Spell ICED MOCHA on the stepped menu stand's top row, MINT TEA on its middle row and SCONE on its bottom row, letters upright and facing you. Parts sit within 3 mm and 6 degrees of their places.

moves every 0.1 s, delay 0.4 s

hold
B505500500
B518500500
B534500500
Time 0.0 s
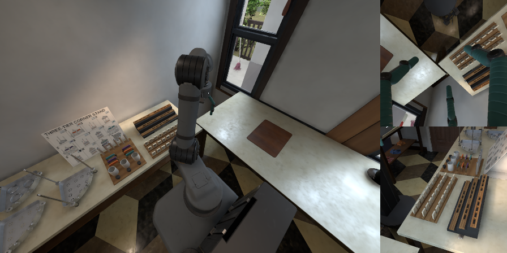C549 R512636399499600500423500436128e499545345

B544500501
B545500501
B536500500
hold
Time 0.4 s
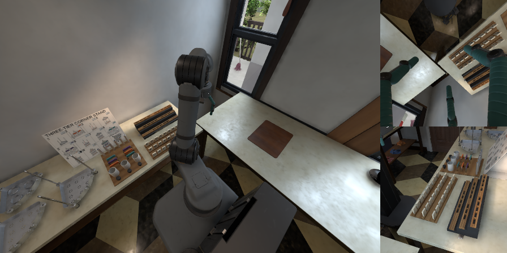C549 R512636400499600501423500436128e498545346

hold
hold
hold
hold
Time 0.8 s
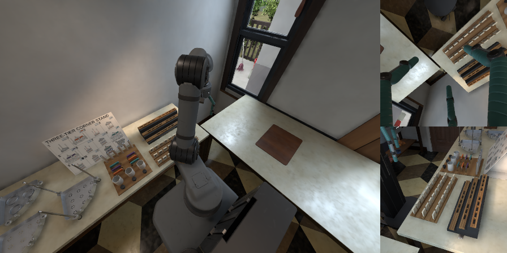C550 R512637399500600500423500436128e500545343

hold
hold
hold
R500502500
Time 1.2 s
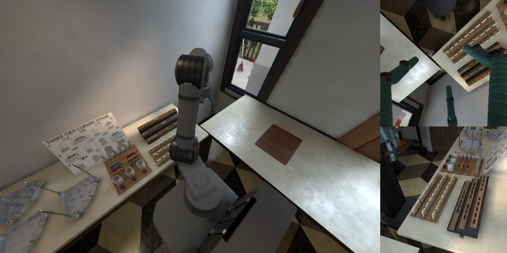C549 R512636399499600500423500436128e499545345

R499509501e500508500
R499517500e500517500
R500523500e500522500
R501526500e500522501
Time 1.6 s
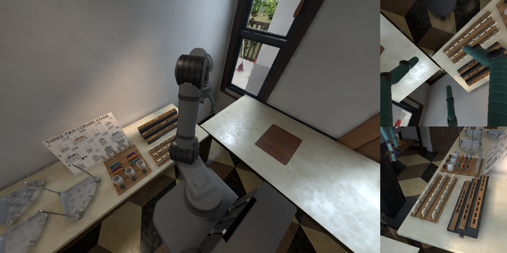C549 R512637399499600500423500436128e499545345

R500524500e500521501
R500520500e500520500
R500519500e500520500
R500520500e500520500
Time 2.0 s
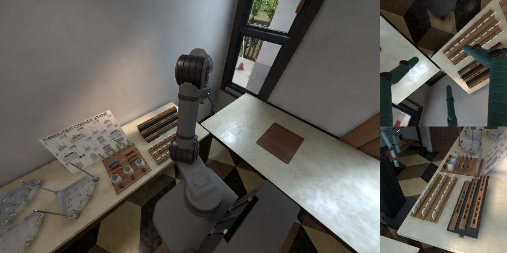C549 R512638399499600500423500436128e499546346

R500520500e500520500
R500519500e500520499
R500515500e500520498
R500508500e500514498
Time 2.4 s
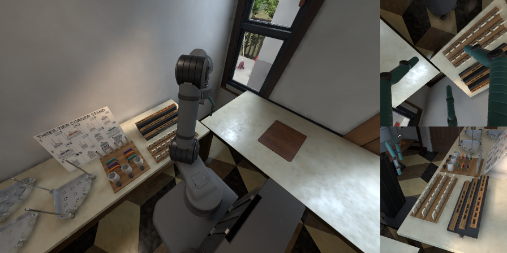C549 R512638399499600500423500436128e499546346

hold
hold
hold
hold
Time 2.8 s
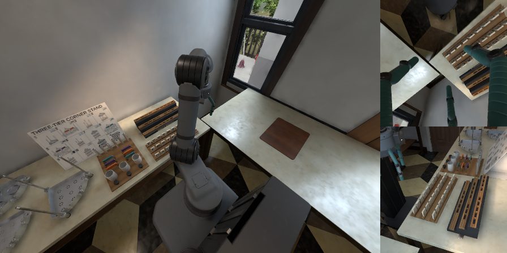C549 R512636399500600500423500436128e499545345

R490501498503495499460
R480501496507490497460
R476501495508488496460
R476502496508488496460
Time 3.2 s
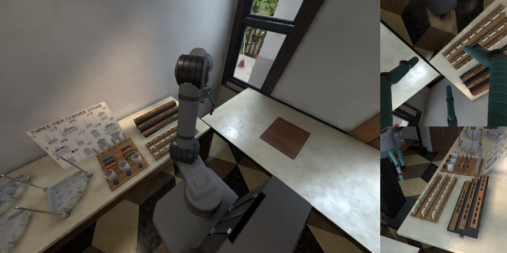C549 R512636399499600500423500436128e499545345

R479504497507489497460
R478504497507489497460
R476505496508488496460
R475507495509487496460
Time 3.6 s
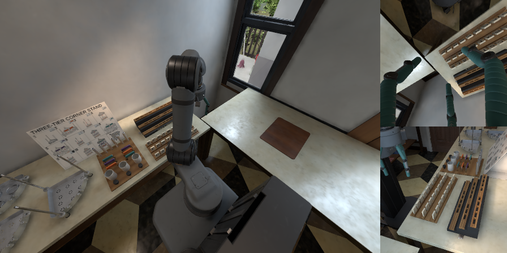C549 R503637398504599512435511425109e492543336

R476509495509486496460
R476509496508486496460
R476511497508487496463
R477513497509487497500
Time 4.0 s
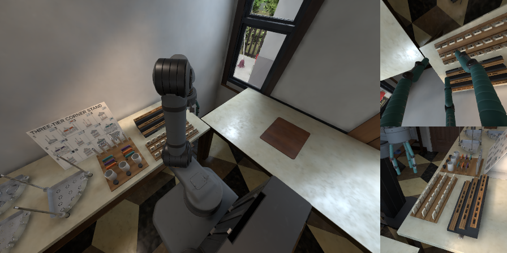C549 R493640396506597524451524416073e485541327

R478514496509487497500
R479513496508487496500
R481513497507488496500
R483513498507489497500
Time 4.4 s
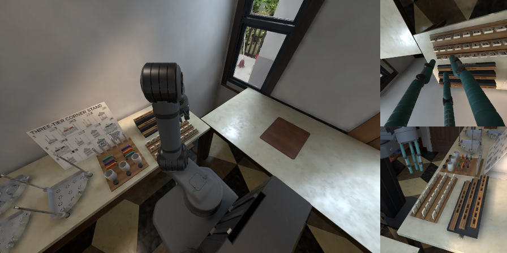C549 R483645394505592538470538412037e480540321

R485513498506491498500
R488512497506492498500
R491511497506492497500
R493511498505492497500
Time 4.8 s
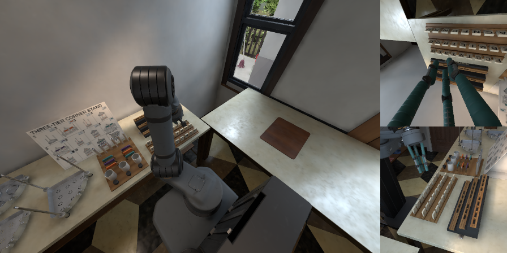C549 R475651393502587549488549414027e474542319

R495512499505493497500e505522485
R496513501506493497500
R498509500505494498500
R501503500502498499500
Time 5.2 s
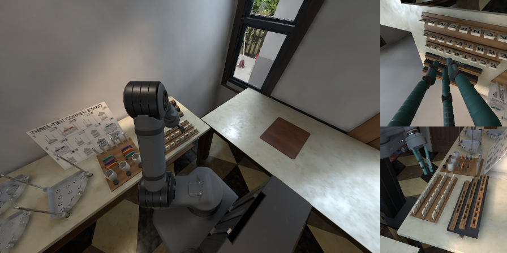C549 R469656392498583556501556417027e471550314

hold
hold
R495506499496500502500
R491512497491501504500
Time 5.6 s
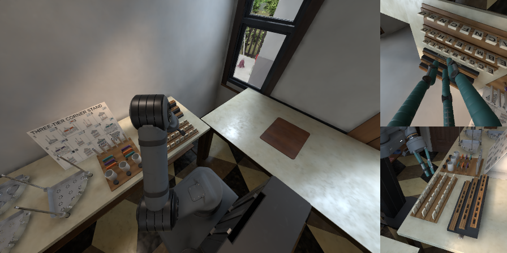C549 R468660392495580560508561421027e472555312

R490516498489502501500
R489520498489502494500
R488521494490502489500e481522500
R490515492494502489500e482524498
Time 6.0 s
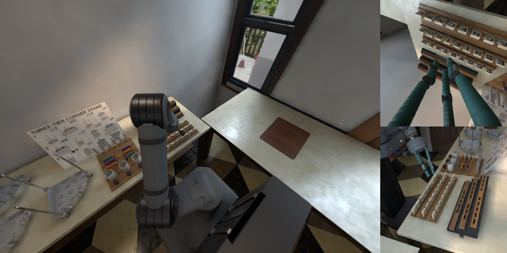C549 R466662392494583556506556417027e471554317

R493511498497501490500e486520495
R494511499498501490500e484518500
R493513497498501489500e481518502
R490517497498501485500e473525506
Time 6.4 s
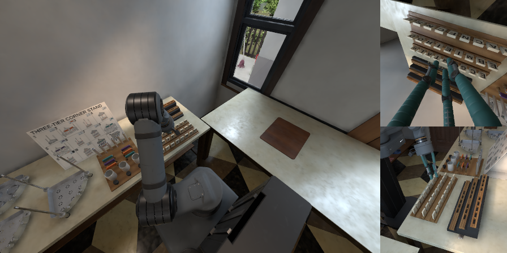C549 R462670390506590543509543410027e464561320

R488520496498502483500e467530508
R488518497498501483500e467531508
R490516497499501484500
R492513497499501487500
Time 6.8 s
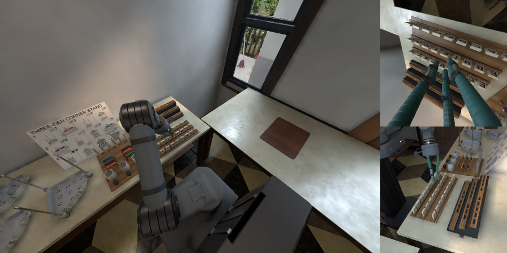C549 R459676389523589539515537408027e455570320

R494510498500500491500
R498505499500500496500
R500501499500500499500
hold
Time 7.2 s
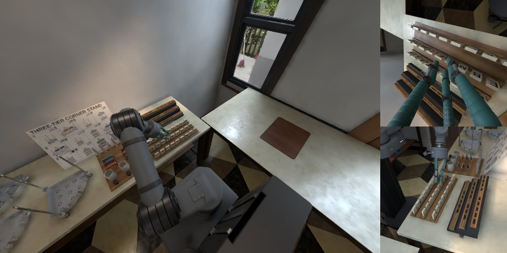C549 R454682387543582536521530407027e443581324

hold
hold
R502506503
R505512506
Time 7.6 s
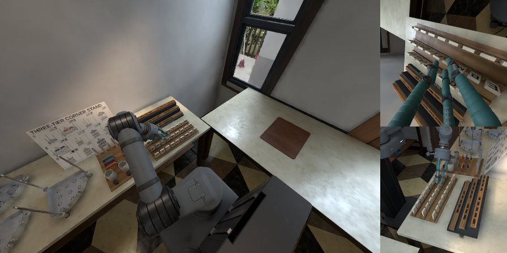C549 R453684387547581536522529407027e440584324

R505513506
R504510504
R502505502
hold
hold
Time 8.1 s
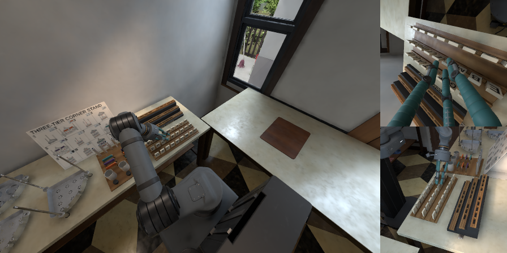C549 R455687388547581536522529407027e440587326

hold
R500500500500500500482
hold
hold
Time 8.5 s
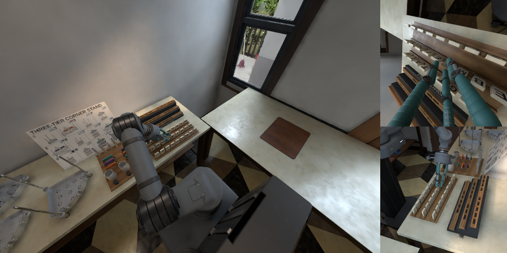C549 R455689389546581536522529407027e441588327

hold
hold
hold
R500497500500500500497
R500490500
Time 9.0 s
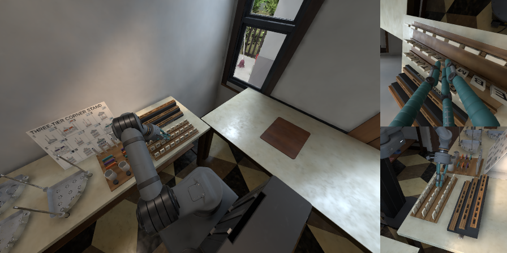C549 R455689389546581536522529407011e441588327

R497483502500500501500
R490478506501500502500
R481476512502500503500
R472475519503500505500
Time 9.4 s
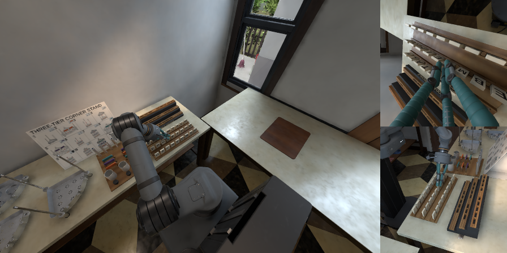C549 R455687389546581536522529407011e441586327

R466475523503500506500
R463477524503500506500
R462480525503500505500
R462482525503500505500e488506509
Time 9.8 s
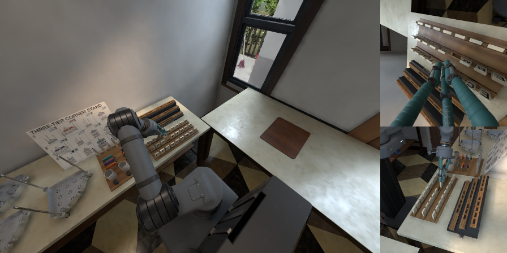C549 R448677394542582539521533408011e440580326

R461484525504499506500
R461484525504499506500
R461486526504499506500
R460488527503499506500
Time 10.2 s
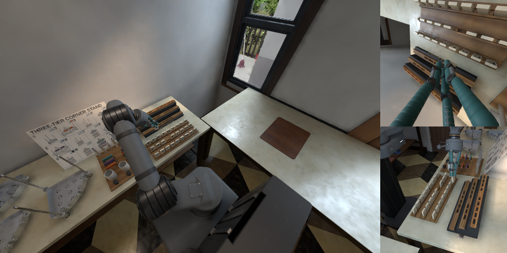C549 R431668405536583542517538409011e434581330

R461490526503500506500
R462492525504500506500
R467498522503499506500
R475504517502499505500
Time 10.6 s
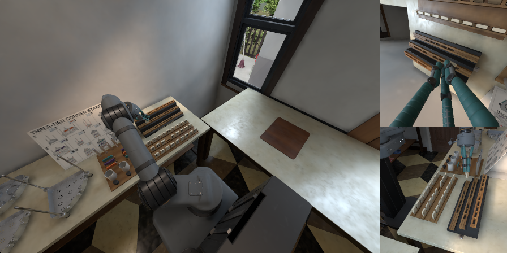C549 R414662416529584546515544411011e428585338

R485507511502499503500
R493508505
R498506501
hold
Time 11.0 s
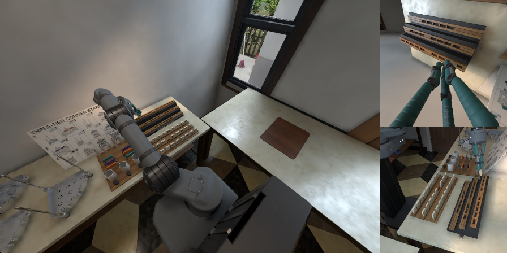C549 R400661425522584549511548413011e424594346

hold
hold
hold
R499501499
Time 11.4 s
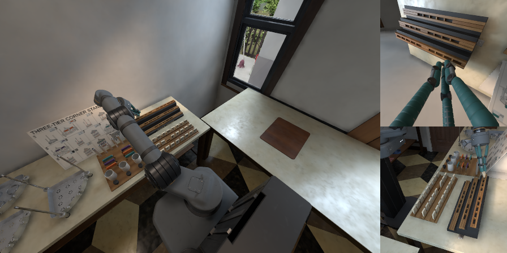C549 R398663426521584550511549414011e424596347

R497502498
R496503497
R496503497
R496502497
R497503498
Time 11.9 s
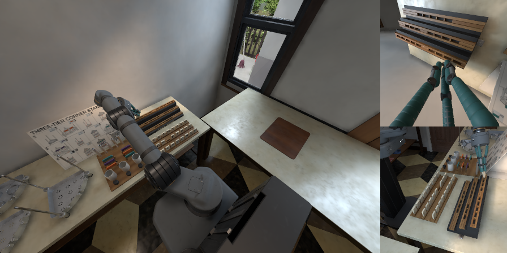C549 R398664426521584550511549414011e423596347

R498504499
R500504500
R502503501
R502502501
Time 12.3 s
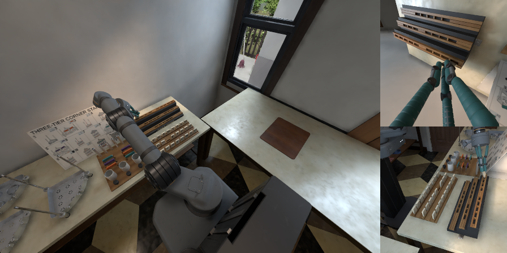C549 R396665424521584550511549414011e422597346

R500502500502500498500
R499503499503500496500
R497503500503500497500
R496501502502500499500
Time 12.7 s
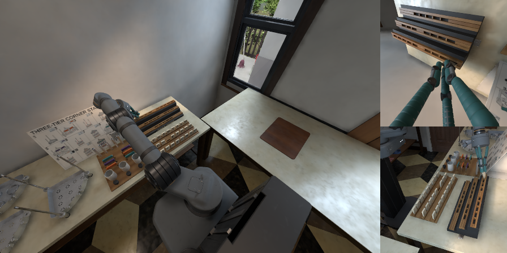C549 R397666425521584550511549414011e422598346

R495500504502500500500
R494500505502500501500
R493501505503500501500
R492501505
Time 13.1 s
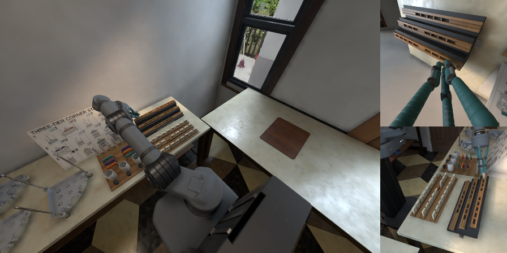C549 R396667424524581553513552415011e421601346

R492501505503499501500
R494502504
R497503501503499500500e497506494
Re497505494
